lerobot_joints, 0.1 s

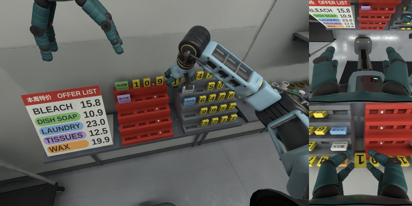R joints 62 41 -49 104 -125 101 136, 555 -198 1073, 39 -1 -92, 0 100 -1, 35, tips 19 -26 131, 19 25 131, -19 21 132, -19 -22 132. L joints 153 15 -122 77 -31 98 -41, 418 68 1319, 0 0 -100, 0 -100 0, 112, tips 19 66 131, 19 -66 131, -19 -66 131, -19 66 131. Torso joints 752. Base. Head -11 49. Camera 131 -17 1449, 65 -13 -75, -20 -98 0
{"right_j1.pos": 62.2, "right_j2.pos": 40.7, "right_j3.pos": -48.7, "right_j4.pos": 104.4, "right_j5.pos": -125.0, "right_j6.pos": 101.0, "right_j7.pos": 136.5, "right_grip.pos": 31, "right_thumb_x.pos": 18.6, "right_thumb_y.pos": -25.7, "right_thumb_z.pos": 131.1, "right_index_x.pos": 18.6, "right_index_y.pos": 25.4, "right_index_z.pos": 131.0, "right_middle_x.pos": -18.6, "right_middle_y.pos": 21.4, "right_middle_z.pos": 132.3, "right_ring_x.pos": -18.6, "right_ring_y.pos": -21.8, "right_ring_z.pos": 131.9, "left_j1.pos": 153.2, "left_j2.pos": 14.6, "left_j3.pos": -122.5, "left_j4.pos": 77.3, "left_j5.pos": -30.5, "left_j6.pos": 97.8, "left_j7.pos": -41.5, "left_grip.pos": 100, "left_thumb_x.pos": 18.6, "left_thumb_y.pos": 66.1, "left_thumb_z.pos": 131.0, "left_index_x.pos": 18.6, "left_index_y.pos": -66.1, "left_index_z.pos": 131.0, "left_middle_x.pos": -18.6, "left_middle_y.pos": -66.1, "left_middle_z.pos": 131.0, "left_ring_x.pos": -18.6, "left_ring_y.pos": 66.1, "left_ring_z.pos": 131.0, "t1.pos": 751.9, "forward.pos": 0.0, "left.pos": 0.0, "turn_left.pos": 0.0, "pan.pos": -11.5, "tilt.pos": 48.6}

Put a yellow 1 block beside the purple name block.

{"right_j1.pos": 64.3, "right_j2.pos": 29.9, "right_j3.pos": -53.6, "right_j4.pos": 102.7, "right_j5.pos": -129.4, "right_j6.pos": 103.5, "right_j7.pos": 144.2, "right_grip.pos": 31, "right_thumb_x.pos": 18.6, "right_thumb_y.pos": -25.3, "right_thumb_z.pos": 131.4, "right_index_x.pos": 18.6, "right_index_y.pos": 25.9, "right_index_z.pos": 131.5, "right_middle_x.pos": -18.6, "right_middle_y.pos": 8.7, "right_middle_z.pos": 128.4, "right_ring_x.pos": -18.6, "right_ring_y.pos": -8.2, "right_ring_z.pos": 127.9, "left_j1.pos": 153.2, "left_j2.pos": 14.7, "left_j3.pos": -122.5, "left_j4.pos": 77.4, "left_j5.pos": -30.5, "left_j6.pos": 97.8, "left_j7.pos": -41.5, "left_grip.pos": 100, "left_thumb_x.pos": 18.6, "left_thumb_y.pos": 66.1, "left_thumb_z.pos": 131.0, "left_index_x.pos": 18.6, "left_index_y.pos": -66.1, "left_index_z.pos": 131.0, "left_middle_x.pos": -18.6, "left_middle_y.pos": -66.1, "left_middle_z.pos": 131.0, "left_ring_x.pos": -18.6, "left_ring_y.pos": 66.1, "left_ring_z.pos": 131.0, "t1.pos": 751.9, "forward.pos": 0.0, "left.pos": -0.1, "turn_left.pos": 0.0, "pan.pos": -11.5, "tilt.pos": 48.5}
